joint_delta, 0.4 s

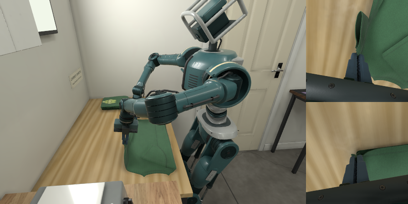R joints 84 48 -118 106 -113 57 -23, 432 -230 834, 14 0 -99, -99 0 -14, 3. L joints 93 32 -113 101 -100 65 -18, 473 127 911, 14 -1 -99, -99 -1 -14, 3. Torso joints 450. Base. Camera 374 803 1458, -6 -90 -44, -100 8 -2

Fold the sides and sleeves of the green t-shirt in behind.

R501520495546442504547497 L525534481630435511609501 T498 B500500500
